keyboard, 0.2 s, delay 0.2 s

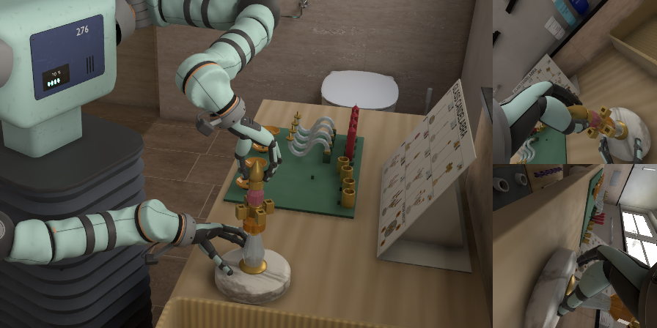R 0 782 1038, 74 59 -32, 45 -8 89, 79, tips 3 -6 103, 13 87 104, 3 85 105. L 33 576 1020, -1 100 -1, -100 -1 -9, 24, tips 13 -20 105, 20 -56 106, 5 -57 105. Base. Camera 818, 1 48 88, 100 -2 0

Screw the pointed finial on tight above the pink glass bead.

R> x1 L> a1 e7 x18 thumb 0 -9 -3 index 0 5 -1 middle 0 5 -2
